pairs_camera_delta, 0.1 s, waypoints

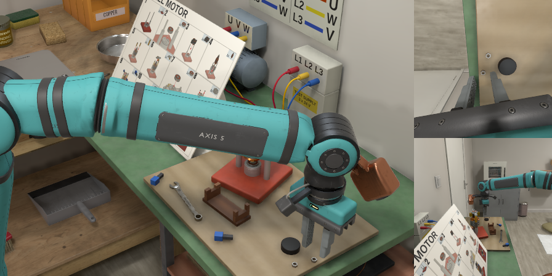R 200 196 1129, 0 83 56, -72 -39 57, 29. Camera 853, 0 -83 -56

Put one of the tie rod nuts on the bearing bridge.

position x=+0 y=+3 z=+2 rotation rx=-0.2 ry=+0.8 rz=+0.3
